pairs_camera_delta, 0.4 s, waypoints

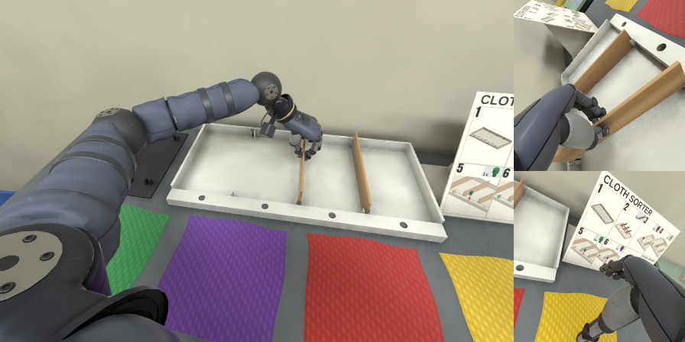R 461 90 373, 0 70 72, 53 -61 59, 96, tips 15 -12 123, 21 106 124, 4 106 125, -13 107 122, -28 104 102. L 130 -48 674, 5 58 81, -99 -10 14, 0, tips 16 -40 124, 24 -54 125, 7 -54 125, -10 -43 55, -22 -42 51. Base. Head 32 46. Camera 519, 0 -70 -72

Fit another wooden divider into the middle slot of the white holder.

R: position x=+0 y=+0 z=+1 rotation rx=-0.1 ry=+0.0 rz=+0.0 | L: position x=+0 y=+2 z=+5 rotation rx=+0.0 ry=-0.2 rz=-0.1 thumb thumb_x=+7 thumb_y=-40 thumb_z=-24 index index_x=-6 index_y=+22 index_z=-12 middle middle_x=-3 middle_y=+23 middle_z=-15 ring ring_x=+0 ring_y=+0 ring_z=+0 little little_x=+1 little_y=+0 little_z=+0 | base forward=+0 left=+0 turn_left=+0.0 | head pan=-0.1 tilt=+0.0
